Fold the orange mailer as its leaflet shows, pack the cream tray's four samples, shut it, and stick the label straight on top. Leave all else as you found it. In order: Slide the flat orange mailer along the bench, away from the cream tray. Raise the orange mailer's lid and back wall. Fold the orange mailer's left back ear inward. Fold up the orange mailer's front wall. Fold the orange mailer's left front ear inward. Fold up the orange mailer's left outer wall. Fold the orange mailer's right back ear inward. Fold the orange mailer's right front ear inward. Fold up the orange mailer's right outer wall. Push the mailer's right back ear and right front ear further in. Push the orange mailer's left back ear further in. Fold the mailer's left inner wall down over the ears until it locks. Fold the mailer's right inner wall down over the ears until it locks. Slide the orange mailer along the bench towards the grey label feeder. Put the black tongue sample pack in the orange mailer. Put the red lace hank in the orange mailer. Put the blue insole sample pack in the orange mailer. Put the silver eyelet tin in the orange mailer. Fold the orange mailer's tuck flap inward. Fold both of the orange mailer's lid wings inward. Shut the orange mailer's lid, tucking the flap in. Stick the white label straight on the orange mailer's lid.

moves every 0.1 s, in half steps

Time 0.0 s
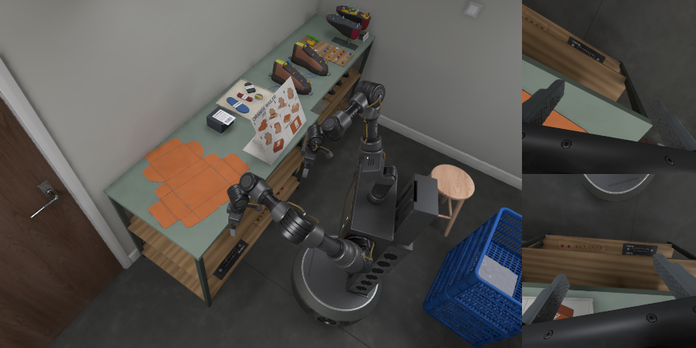C553 R577815498501600500472500404110e634731536 L497829427500600500472500404110e548756388

hold
E501510
E502534
E503563
E504581
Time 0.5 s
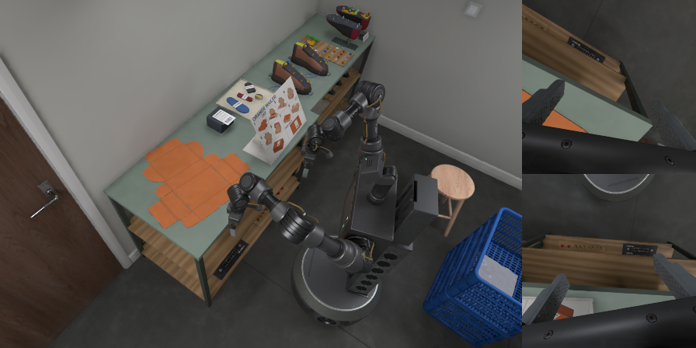C553 R577815498500600500472500404110e634731536 L497829427500600500472500404110e548756388

E504578
E503554
hold
hold
hold
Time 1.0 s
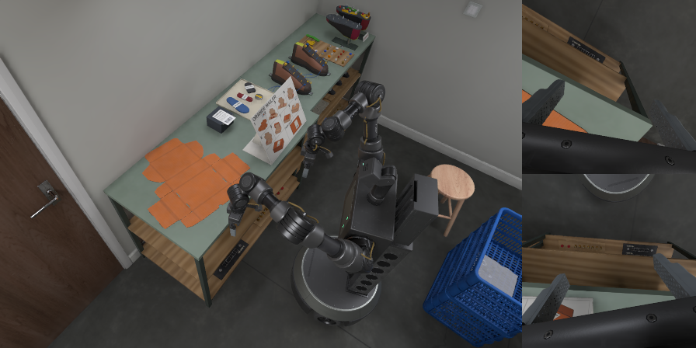C553 R577815498500600500472500404110e634731536 L497829427500600500472500404110e548756388

hold
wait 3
B500500505
B500500514
B500500526
L499500496 B500500536
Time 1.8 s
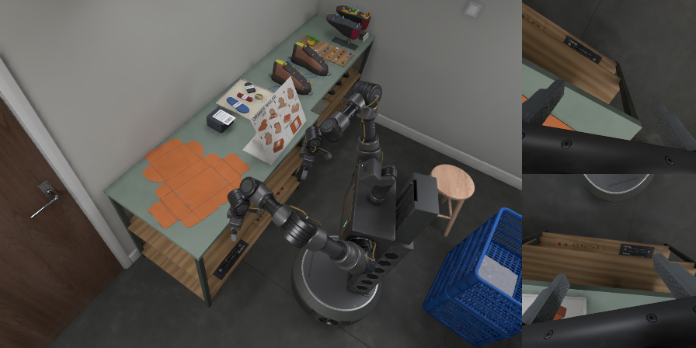C553 R574815494500600500477500403110e630731535 L498829419500600500477500403110e550756384

R499500496 B500500545
L501500496 B500500554
B500500562
B500500568
B500500573
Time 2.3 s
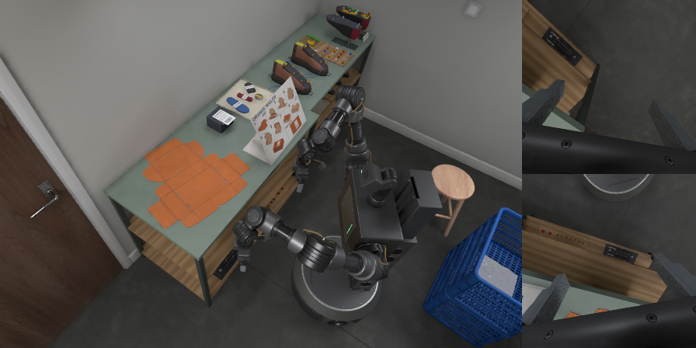C553 R565815475501600500499500400110e611731528 L507829385500600500498500400110e564756363

B500500577
B500500582
R500498498 B500500582
L502500498 B500500583
B500500582
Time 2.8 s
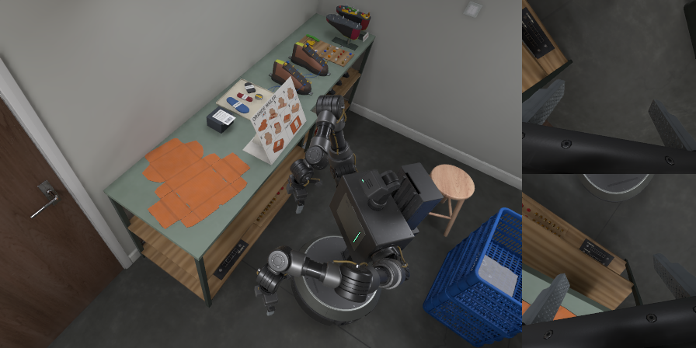C553 R559815447501600500529500404110e588731511 L530829344500600500528500404110e591756340

B500500578
B500500574
B500500569
L499498502 B500500564
B500500556
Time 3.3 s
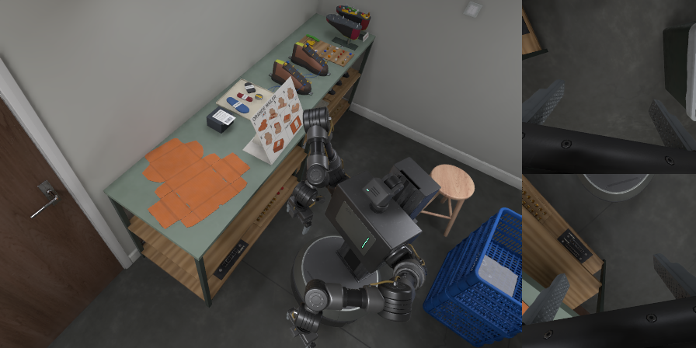C553 R561815422501600500552500415110e572731491 L559829315500600500552500414110e621756327

B500500546
L498500503 B500500537
R499500504 B500500528
B500500518
L497500500
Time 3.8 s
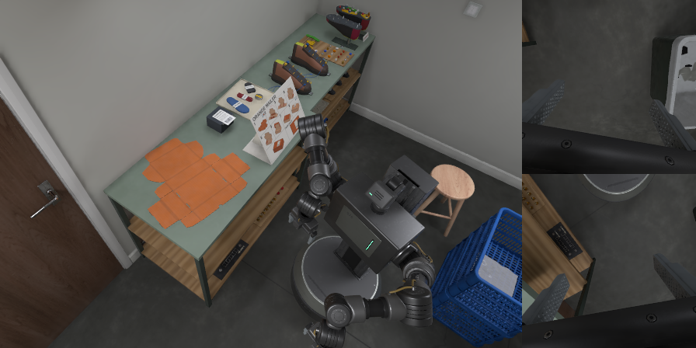C553 R563815412501600500561500421110e566731480 L574829306500600500561500421110e635756323

R499500502 B504500501
B512500499
L497500500 B522500499
B531500499
B539500500
